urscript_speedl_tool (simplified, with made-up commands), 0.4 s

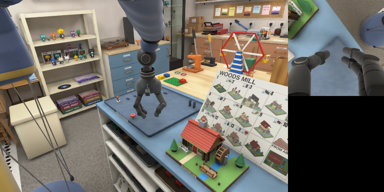R 1 428 722, 0 100 4, -99 0 14, 33, tips 0 -28 177, 15 27 178, -15 27 178. Camera 544, -3 43 90, 100 7 0

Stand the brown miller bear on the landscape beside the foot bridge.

speedl(in_tool([-0.191, 0.139, 0.009, -0.06, -0.06, -0.96]), a=5)
rq_move(200)
set_thumb([0.000, 0.000, 0.000])
set_index([0.000, 0.000, 0.000])
set_middle([0.000, 0.000, 0.000])
